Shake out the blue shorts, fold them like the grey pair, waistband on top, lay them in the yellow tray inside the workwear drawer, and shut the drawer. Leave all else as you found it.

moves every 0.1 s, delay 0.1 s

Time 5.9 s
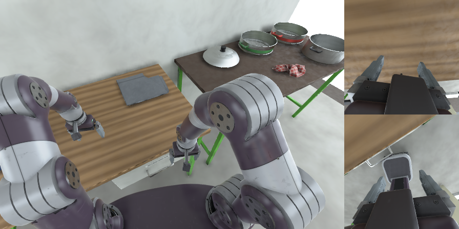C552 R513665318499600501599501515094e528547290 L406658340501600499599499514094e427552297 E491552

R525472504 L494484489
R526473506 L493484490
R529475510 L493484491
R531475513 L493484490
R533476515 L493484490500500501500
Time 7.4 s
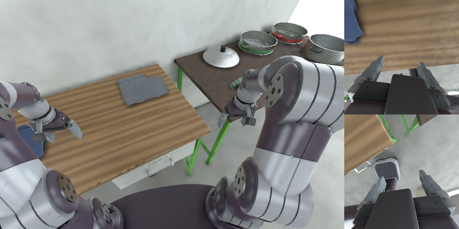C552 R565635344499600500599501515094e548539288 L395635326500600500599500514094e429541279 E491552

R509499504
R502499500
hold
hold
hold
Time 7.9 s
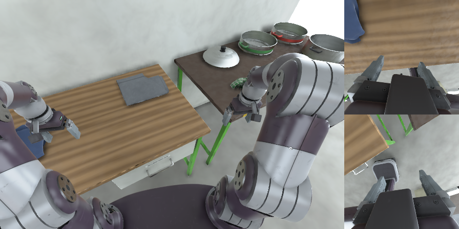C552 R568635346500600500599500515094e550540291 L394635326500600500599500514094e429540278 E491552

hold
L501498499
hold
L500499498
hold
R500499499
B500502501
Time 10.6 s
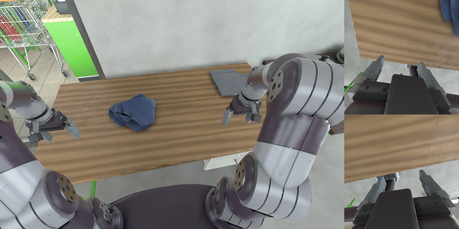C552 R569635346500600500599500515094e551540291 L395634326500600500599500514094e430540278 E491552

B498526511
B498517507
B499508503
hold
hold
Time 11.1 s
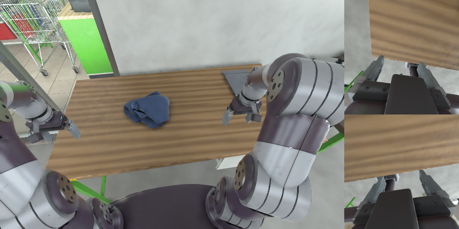C552 R569635346500600500599500515094e551540291 L395635326500600500599500514094e431540278 E491552

hold
hold
hold
hold
hold
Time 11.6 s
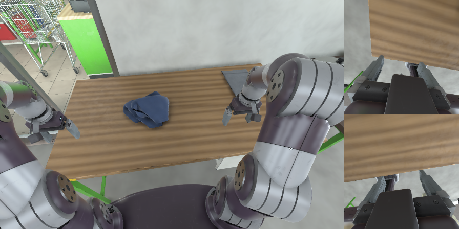C552 R568635346500600500599500515094e550540291 L394634326500600500599500514094e430540278 E491552

E501500
E511500
E527500
E538500
E532500
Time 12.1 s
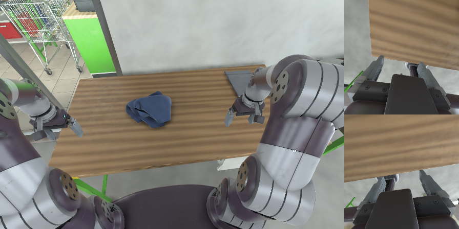C552 R575635341500600500600500509094e553540288 L400634332500600500600500508094e432540282 E495552

hold
hold
hold
hold
hold
hold
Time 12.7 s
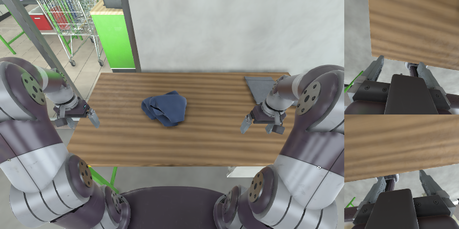C552 R585635334500600500600500500094e558540283 L410634340500600500600500499094e437540288 E500552

hold
R500496499 L500496499
R500491499e500491500 L500491499e500491500
R500483499e500483501 L500483499e500483501
R500477499e500478500 L500477499e500478500
R500473499e499478498 L500473499e501478498
R500474499e499478498 L500474499e501478498
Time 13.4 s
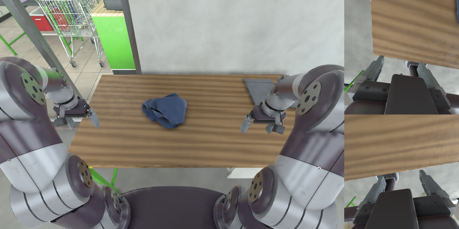C552 R585634334500600500600500500094e558540282 L410634340500600500600500499094e437540288 E500552

R500478499e500479500 L500477499e500479500
R500480499e500479501 L500479499e500479501
R500478499e500479500 L500478499e500479500
R500478499e500479500 L500478499e500479500
R500478499e500479500 L500478499e500479500
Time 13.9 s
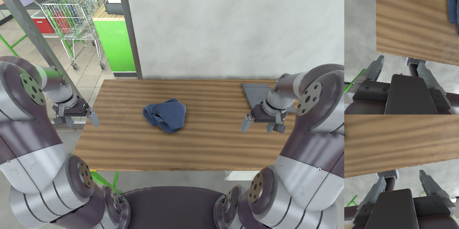C552 R585633334500600500600500500094e558540282 L410633340500600500600500499094e438540287 E500552

R500479499e500479500 L500478499e500479500
R500479499e500479500 L500479499e500479500
R500479499e500479500 L500480499e500479501
R500482499e501480502 L500483499e499480502
R500489499e502484503 L500489499e499485502
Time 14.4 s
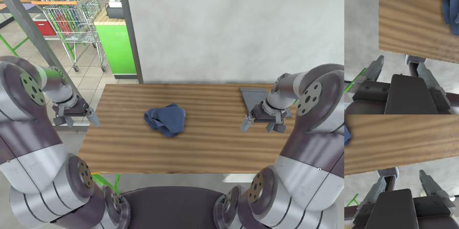C552 R585633334500600500600500500094e558540282 L410633340500600500600500499094e438540287 E500552

Le499493501
hold
hold
hold
hold
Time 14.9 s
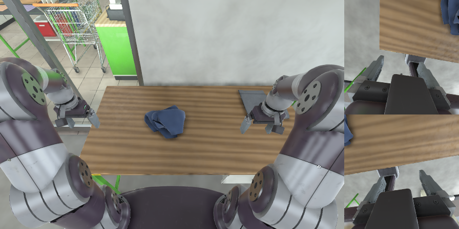C552 R585635334500600500600500500094e558540283 L410635340500600500600500499094e437540288 E500552

B507500500
B521500500
B534500500
B539500500
L500501506 B533500500
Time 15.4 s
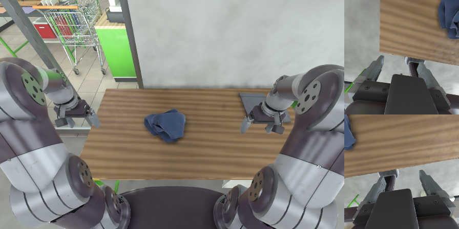C552 R585635335500600501600500500094e559540284 L410635341500600500600500499094e437540289 E500552

B518500500
hold
hold
hold
hold
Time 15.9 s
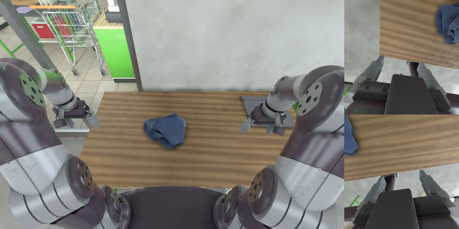C552 R585634334500600501600500500094e558540283 L410634340500600501600500499094e438540288 E500552

R500502507
hold
hold
hold
hold
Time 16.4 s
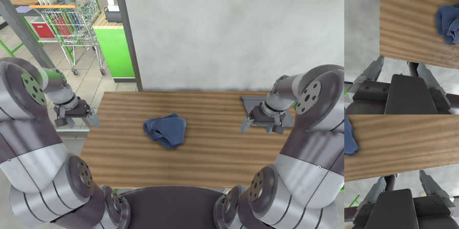C552 R585635334500600500600500500094e558540282 L410634340500600500600500499094e437540287 E500552

hold
R488506504500500500472
R477512506501500500500
R470515506
R468515506
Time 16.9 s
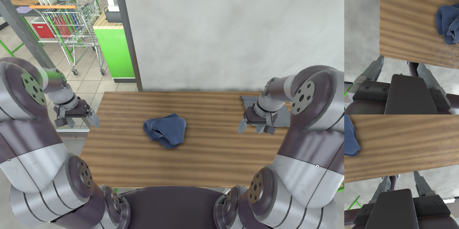C552 R577639336500600501600500500066e556541284 L410634340500600500600500499094e437540288 E500552

R466516507502500500500
R465517508
R464518509502500501500
R463518509
R463518509502500501500
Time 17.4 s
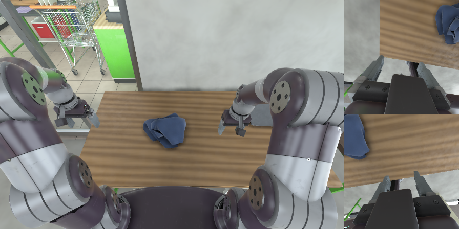C552 R560648341501600503600499500066e552543289 L410634340500600500600500499094e437540288 E500552

R462519509
R461520509502500501500
R461520509502500501500
R461519509502500501500
R462519509502500501500
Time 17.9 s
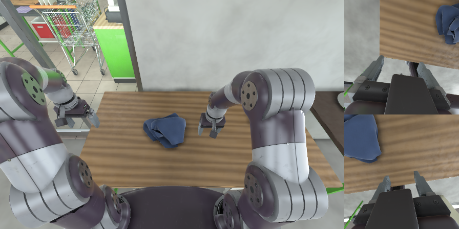C552 R538660347501600505600499499066e542550299 L410634340500600500600500499094e438540288 E500552

R462519510503500501500
R463519510
R464518509502500501500
R465517508
R466517508502500501500
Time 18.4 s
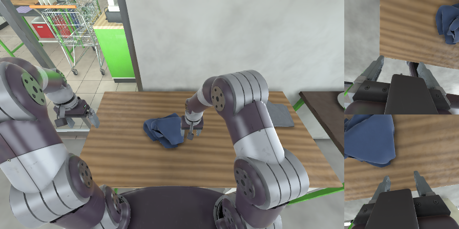C552 R520669352501600507600499499066e533556306 L410634340500600500600500499094e438540288 E500552

R468516508
R470515507502500501500
R473513506
R483508504
hold
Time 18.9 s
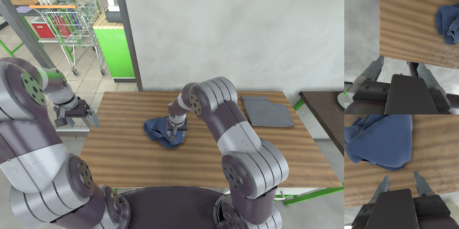C552 R504677356501600509600500499066e522566312 L410634340500600500600500499094e438540287 E500552

hold
hold
hold
R504500502500495500486 L513501505500503500460
R506501504499490499500 L525503512500505500460
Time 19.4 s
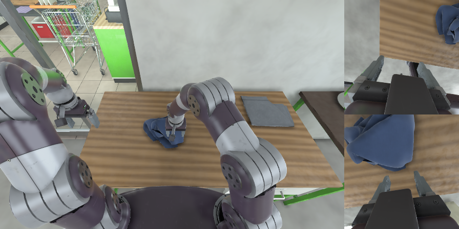C552 R504677357500600510600500502059e523566312 L412635341500600500600500498094e439540288 E500552

R508502505499487499500 L532504515500506500460
R509502506499486500500 L532505515500507500500
R508501506499486500500 L532507515501508500500
R507502505499486499500 L532508515501508499500
R507502504499485499500 L532510515501508499469
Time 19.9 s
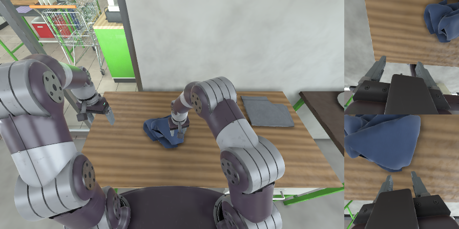C552 R508679360499600507596499527052e525568315 L428638349500600500599500485054e443542293 E500552

R508503505499485499500 L532512515501508500500
R508503505499485500500 L532513515501508500500
R507504505499484500500 L532514515500509499500
R506504504499483499500 L530516514500509499500
R505504504499483499500 L528518513501509499500
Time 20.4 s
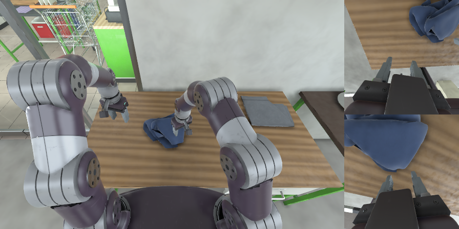C552 R511681363499600504584499554052e526570318 L444646357500600499595500470052e449546302 E500552

R505503504498484499500 L527519512501509499500
R505504503498484499500 L526519511501509500500
R504505503499483499500 L524520510501509500500
R503505502499483499500 L522521510501509499500
R502504502499484500500 L520522508501509499500
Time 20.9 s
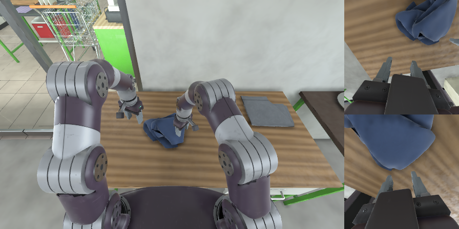C552 R513683365500600501566500575052e527573320 L455656362500600500590500456052e453552309 E500552

R502505501499484500500 L518522507501509500500
R502505500500484500500 L517522506500509500500
R501505501500484500500 L515522505500509500500
R500506501500484500500 L513523504501510499500
R500506500500484500500 L511525503501511499500
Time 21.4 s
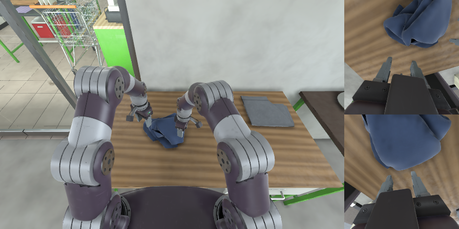C552 R514687366500600500538501592052e527577323 L465670366500600499580500440052e459562318 E500552

R500506500500485500500 L510527503501511500500
R500506500501485500500 L509528502501510500500
R500506500501486500500 L508528501501509500500
R499506500500487500500 L507529501500509500500
R499505500500487500500 L505528500500509500500
